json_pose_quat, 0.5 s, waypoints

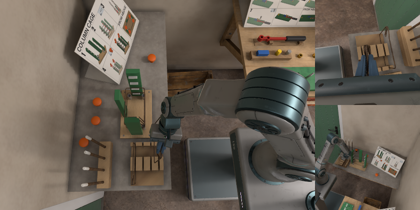R 465 -56 192, 20 51 -84, 98 -10 18, 5. Base. Camera 491 33 1028, -2 -31 -95, -100 3 2
{"arm": {"position": [0.465, -0.056, 0.192], "rotation": [0.121, -0.694, -0.661, -0.260], "gripper": 0.005}, "base": [0.000, 0.000, 0.000]}

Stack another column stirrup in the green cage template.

{"arm": {"position": [0.425, -0.128, 0.205], "rotation": [0.005, -0.645, -0.645, -0.411], "gripper": 0.000}}
